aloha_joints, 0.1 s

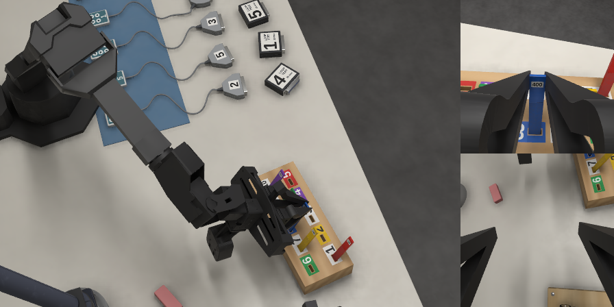R joints 31 -9 117 44 64 108, 288 -185 186, -13 64 -76, 98 -1 -19, 66. L joints 69 34 81 120 -60 102, 401 17 93, 80 1 -60, 4 -100 3, 11. Camera 140 -490 1230, 14 49 -86, 93 -36 -5
[1.198, 0.598, 1.411, 2.086, -1.040, 1.779, 0.17, 0.543, -0.154, 2.044, 0.762, 1.112, 1.891, 1.00]

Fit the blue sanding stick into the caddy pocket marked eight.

[1.209, 0.608, 1.418, 2.074, -1.040, 1.791, 0.01, 0.543, -0.154, 2.044, 0.762, 1.112, 1.891, 1.00]
